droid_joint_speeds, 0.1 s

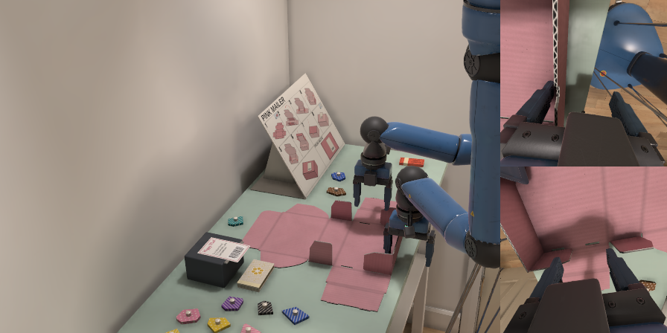R joints -22 5 98 0 -103 -81, 434 -68 74, -1 0 -100, 97 24 -1, 73. L joints -40 -14 107 1 -93 -40, 278 44 16, -2 -1 -100, -98 -18 2, 94. Torso joints 738. Base. Camera -178 1314 964, 53 -71 -45, -82 -57 -6

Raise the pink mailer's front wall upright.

[-0.01, 0.01, -0.03, 0.00, 0.01, 0.01, 0.21, 0.00, 0.00, 0.00, 0.00, 0.00, 0.00, 0.00, 0.001, 0.000, 0.000, 0.00]
